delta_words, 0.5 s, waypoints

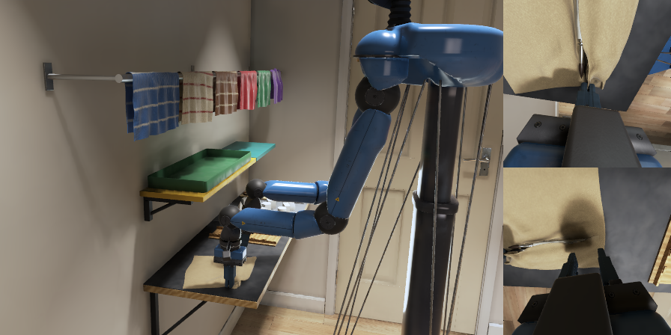R -22 641 1542, -21 98 5, 1 -5 100, 40. L -60 685 1340, -1 100 0, 96 1 -27, 3. Base. Camera 1468, 0 22 98, 100 -2 0

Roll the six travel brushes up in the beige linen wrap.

R right 0 L right 8 up 19 near 3 tipleft 1 open 1 B500500500
